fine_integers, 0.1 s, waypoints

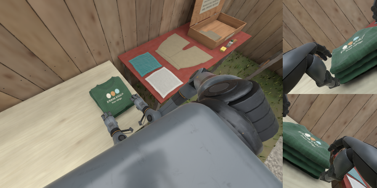R 423 -151 909, 56 7 -83, 82 10 56, 70, tips 17 4 123, 28 90 125, 6 90 124, -16 90 121. L 400 57 909, 57 8 -82, -81 -10 -58, 70, tips 17 -4 123, 27 -90 124, 6 -91 124, -16 -90 121. Base. Camera 107 -33 1650, 42 -24 -87, -50 -87 0
42256,-15145,90929,17735,20136,6194,7003,1706,362,12348,2752,9014,12471,560,9018,12430,-1647,9018,12069,40020,5715,90938,-19716,17337,-5430,6997,1701,-367,12344,2749,-8969,12448,560,-9059,12398,-1644,-9002,12150,0,0,0

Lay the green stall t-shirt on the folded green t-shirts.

39599,-16153,93897,18195,20623,5528,7005,1695,361,12343,2807,9052,12411,560,9059,12446,-1680,9021,12065,37106,6055,93908,-20228,17821,-4802,7039,1715,-377,12347,2780,-8973,12446,560,-9066,12392,-1689,-9019,12150,11,0,6
